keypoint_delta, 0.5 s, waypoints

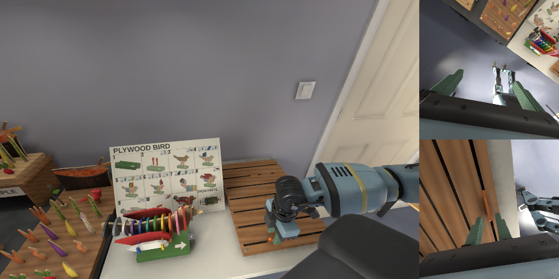R 215 566 302, 0 100 1, 15 1 -99, 28. L -401 140 12, 0 100 0, 88 0 48, 110. Base. Head -28 32. Camera 600, 0 53 85, 100 0 0

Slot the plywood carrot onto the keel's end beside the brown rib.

R501518501500501497500500497 L500500500 B500500500
